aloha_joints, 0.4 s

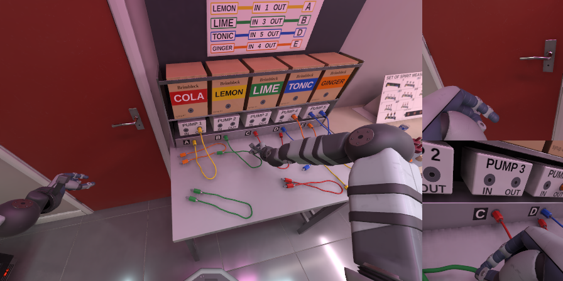R joints 113 23 20 91 6 25 21, 644 -202 60, 33 48 -81, 83 -55 1, 0, tips 15 34 104, 14 43 104, 5 38 52, -8 36 47. L joints 165 27 -53 139 -35 28 4, 403 412 190, 53 -36 -76, -57 -82 -1, 17, tips 13 -19 104, 13 -60 105, 5 -36 62, -8 -34 55. Torso joints 814. Base. Head 0 45. Camera 136 1 650, 71 0 -71, 0 -100 0
[2.871, 0.468, -0.919, 2.434, -0.613, 0.490, 0.078, 0.21, 0.013, -0.019, 0.104, 0.013, -0.060, 0.105, 0.005, -0.036, 0.062, -0.008, -0.034, 0.055, 1.976, 0.400, 0.344, 1.592, 0.097, 0.429, 0.361, 0.00, 0.015, 0.034, 0.104, 0.014, 0.043, 0.104, 0.005, 0.038, 0.052, -0.008, 0.036, 0.047, 0.814, 0.000, 0.000, 0.000, 0.001, 0.785]

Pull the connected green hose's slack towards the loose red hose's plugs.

[2.874, 0.462, -0.919, 2.434, -0.611, 0.487, 0.083, 0.21, 0.013, -0.019, 0.104, 0.013, -0.060, 0.105, 0.005, -0.037, 0.063, -0.008, -0.034, 0.055, 2.126, 0.465, 0.387, 1.726, 0.331, 0.489, 0.536, 0.00, 0.014, 0.047, 0.099, 0.016, 0.033, 0.100, 0.005, 0.037, 0.053, -0.008, 0.036, 0.047, 0.813, 0.000, 0.000, 0.000, 0.001, 0.785]
